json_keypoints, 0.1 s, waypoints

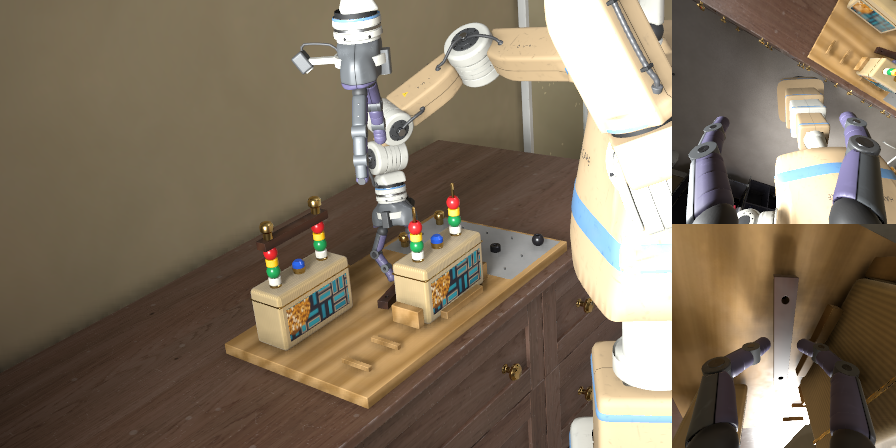R 437 -328 49, -7 20 -98, -95 28 13, 31, tips 0 -24 146, 0 23 147. L 375 164 474, 0 0 -100, 0 -100 0, 126, tips 0 75 146, 0 -74 147. Base. Camera 158 1274 858, 22 -89 -39, -97 -19 -12
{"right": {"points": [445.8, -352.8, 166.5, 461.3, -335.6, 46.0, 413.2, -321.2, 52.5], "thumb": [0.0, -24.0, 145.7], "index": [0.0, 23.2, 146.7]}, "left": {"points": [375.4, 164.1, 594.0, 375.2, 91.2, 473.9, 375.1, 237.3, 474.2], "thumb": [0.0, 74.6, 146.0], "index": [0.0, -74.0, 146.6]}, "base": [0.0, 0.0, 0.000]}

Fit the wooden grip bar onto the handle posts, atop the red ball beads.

{"right": {"points": [444.7, -352.6, 160.4, 453.3, -333.4, 41.0, 421.0, -323.3, 45.2], "thumb": [0.0, -13.9, 145.7], "index": [0.0, 12.1, 146.7]}, "left": {"points": [374.3, 164.7, 594.3, 374.3, 91.6, 474.3, 374.2, 237.7, 474.3]}, "base": [0.7, 0.7, 0.001]}
